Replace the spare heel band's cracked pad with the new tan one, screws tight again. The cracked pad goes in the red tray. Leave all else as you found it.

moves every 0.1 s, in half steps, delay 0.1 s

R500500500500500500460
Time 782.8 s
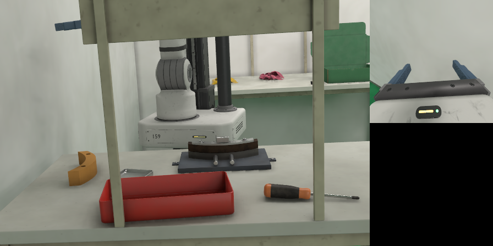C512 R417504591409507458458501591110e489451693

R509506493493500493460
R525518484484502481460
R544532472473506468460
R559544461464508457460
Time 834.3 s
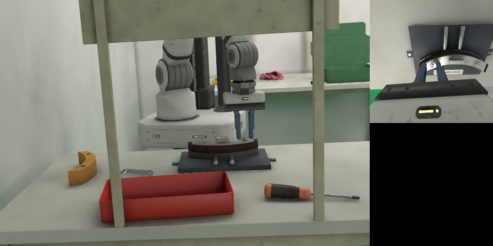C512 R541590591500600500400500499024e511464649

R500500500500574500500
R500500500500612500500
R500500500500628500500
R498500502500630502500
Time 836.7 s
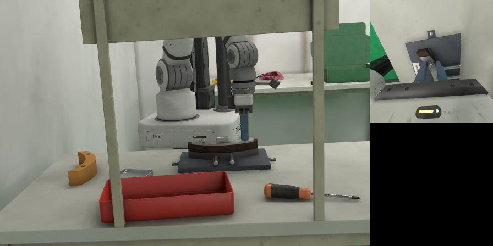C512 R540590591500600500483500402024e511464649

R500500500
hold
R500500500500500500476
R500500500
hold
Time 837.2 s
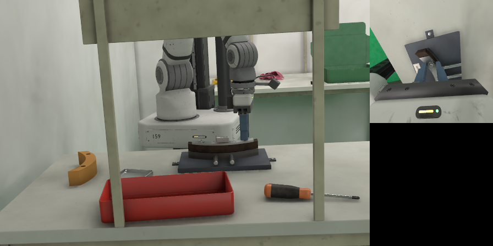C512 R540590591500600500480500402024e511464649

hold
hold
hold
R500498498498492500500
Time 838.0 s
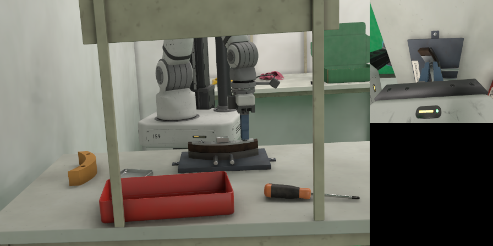C512 R541590592500600501511501401009e511464649

R500500498500370498500
R500500496500370498500
R500500496500368500500
R500500496500368500500
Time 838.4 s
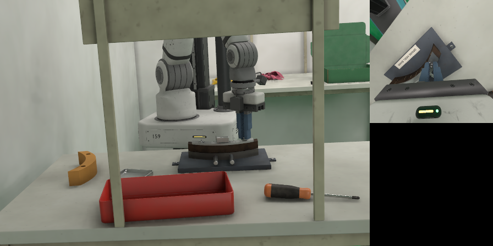C512 R540590592500600500584500446009e511464649

R502500496500368498500
R502500496500370498500
R502500496500370498500
R504500496500370498500
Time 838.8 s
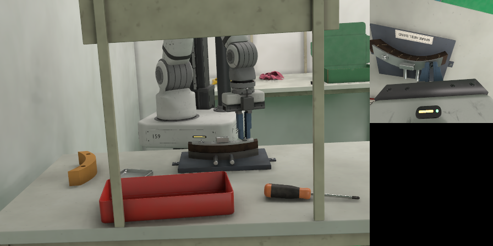C512 R540590592500600501595500532009e511464649

R504500496500368498500
R504500496500368498500
R504500498500368498500
R504500498500370498500
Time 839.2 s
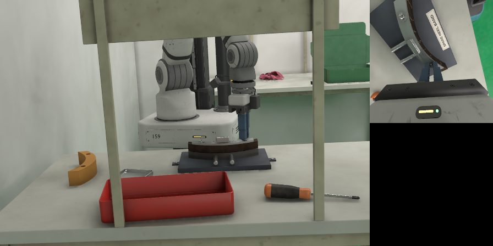C512 R540590592499600501534500594009e511464649

R504500498500370496500
R504500498500368496500
R504500500500368498500
R504500500500370498500
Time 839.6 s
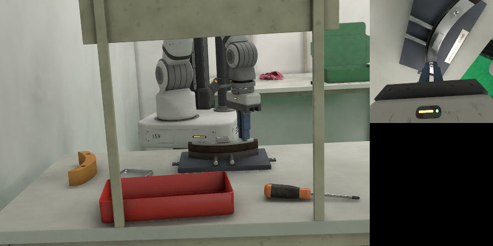C512 R540590591500600500448500585009e511464649

R504500500500370498500
R504500500502378498500
R502500500500418500500
R502500500500464500500
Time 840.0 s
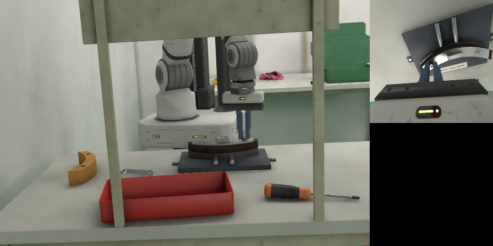C512 R540590591500600500401500514009e511464649

hold
hold
R502500500500500500515
hold
hold
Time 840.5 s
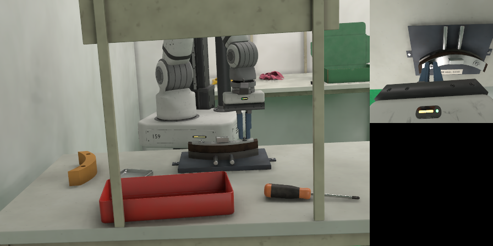C512 R540590591500600500400500499009e511464649

hold
hold
hold
R500500500500508500500
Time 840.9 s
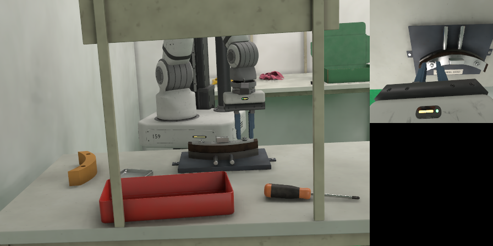C512 R540590591500600500400500499024e511464649

R500500500500550500500
R500498500500596500500
R500498500500622500500
R500500500498628500500
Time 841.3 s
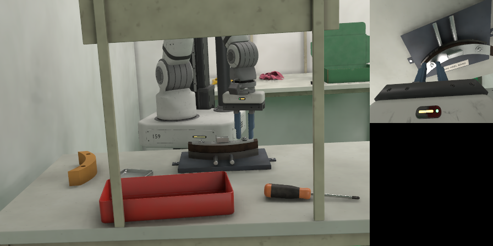C512 R540589591500600500408500540024e511464649

R500500502498630500500
R500500502500630502500
R500498500500630500500
R500500498500630500500
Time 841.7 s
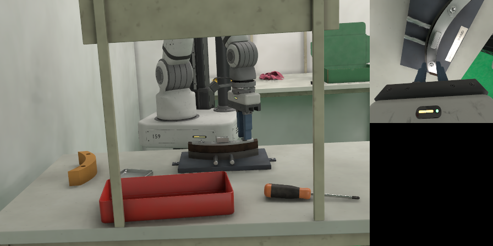C512 R540589591500600500474500597024e511464649

R500500500500630500500
R500500500500628502500
R500500500500628502500
R500500500500630502500
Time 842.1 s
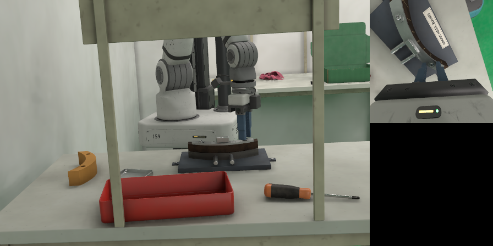C512 R540589591500600500559500581024e511464649

R500500502500630500500
R500500500498630500500
R500500500498630500500
R500498500500630500500
